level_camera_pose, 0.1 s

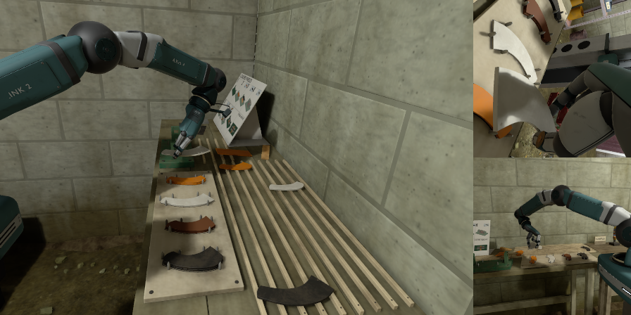R -155 312 784, -47 88 10, -8 8 -99, 14, tips 14 28 124, 14 69 125, 7 45 63. Base. Camera 425, 2 38 92, 100 -5 0
R461578446453588510492508401014t500500500i500500500m500500500 B500500500

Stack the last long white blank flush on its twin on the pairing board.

R461578446453588510492507401000t502526490i504473491 B448500500
